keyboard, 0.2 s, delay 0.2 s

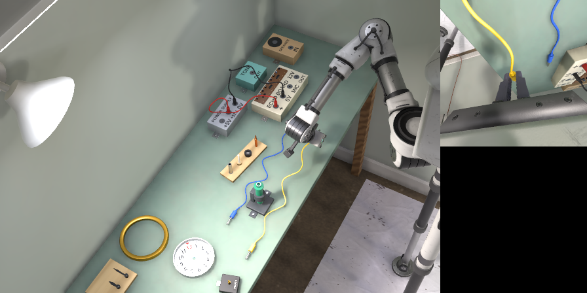R 164 1592 1174, 28 84 47, -83 -4 56, 12. Base. Camera 1669, -8 81 59, 100 10 0

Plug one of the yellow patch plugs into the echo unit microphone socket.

> d12 r11 w24 k5 e2 j8 x11
